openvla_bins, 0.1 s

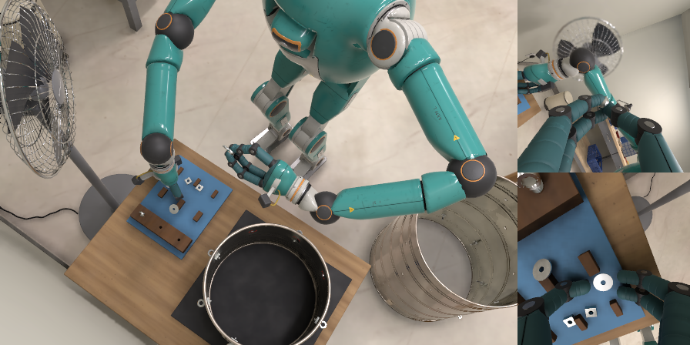R -240 29 1321, -4 35 93, -53 -80 28, 32, tips 0 -25 130, 12 24 131, -12 24 131. L -53 -46 1080, -85 -53 9, 29 -59 -75, 0, tips 0 6 144, 12 -7 146, -12 -1 145. Base. Camera 1253, 4 -36 -93

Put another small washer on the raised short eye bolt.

128 128 128 128 128 128 62 128 130 128 128 127 128 128 126 128 128 128 128 128 128 128 0 128 128 128 128 128 128 128 128 128 128 128 128
